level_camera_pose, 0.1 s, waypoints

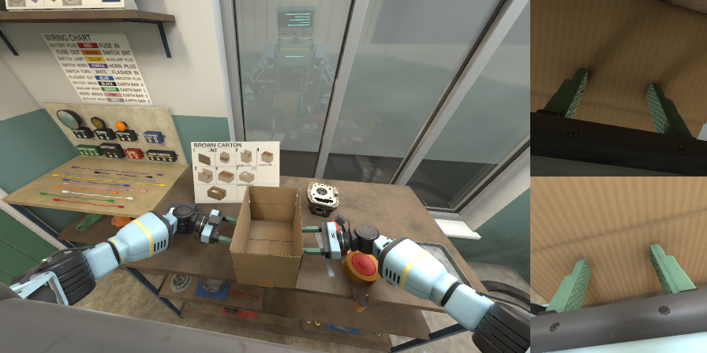R 129 571 345, -96 25 14, 14 0 99, 70. L -96 570 375, 96 26 -10, 11 0 99, 69. Base. Head 8 39. Camera 665, 0 63 78, 100 0 0
R532643336404525514514500599070 L476642344596526490511500599069 B500500500 E500500

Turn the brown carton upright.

R531641332420554525529499596070 L477641348581555479526499597070 E498500
